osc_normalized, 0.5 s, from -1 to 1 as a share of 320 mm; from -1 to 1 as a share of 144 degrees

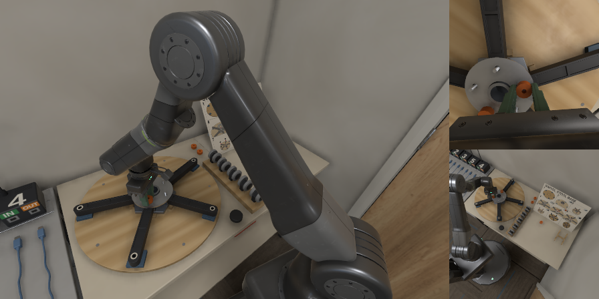R 511 308 66, 0 0 -100, -80 60 0, 27. Base. Camera 14 311 641, 69 -39 -61, -43 -90 9

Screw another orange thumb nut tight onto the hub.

[0.001, 0.000, -0.001, 0.000, 0.000, 0.000, 0.33, 0.000, 0.000, 0.000]
